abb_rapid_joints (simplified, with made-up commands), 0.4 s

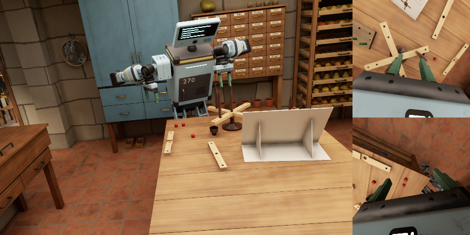R joints 12 87 26 135 99 -102 -65, 313 -395 1027, 0 0 -100, -94 -34 0, 110. L joints 135 9 -97 69 -81 86 -123, 595 20 1122, 25 -2 -97, -5 -100 1, 44. Torso joints 436. Base. Camera 2060 -695 1567, -90 23 -36, 29 95 -11
T_ROB_R: MoveAbsJ [12.2,87.5,26.1,134.8,99.0,-102.3,-64.9], v10, fine, tool0;
T_ROB_R: g_MoveTo 110.0;
T_ROB_L: MoveAbsJ [134.7,9.1,-96.9,69.3,-80.6,86.1,-122.9], v10, fine, tool0;
T_ROB_L: g_MoveTo 43.8;
Set_torso [436.4];
Set_base [0.0,0.0,0.0];

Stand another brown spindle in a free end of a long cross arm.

T_ROB_R: MoveAbsJ [12.2,87.7,26.1,134.8,99.1,-102.3,-64.9], v10, fine, tool0;
T_ROB_L: MoveAbsJ [133.3,21.6,-100.6,73.6,-81.8,84.1,-121.3], v300, fine, tool0;
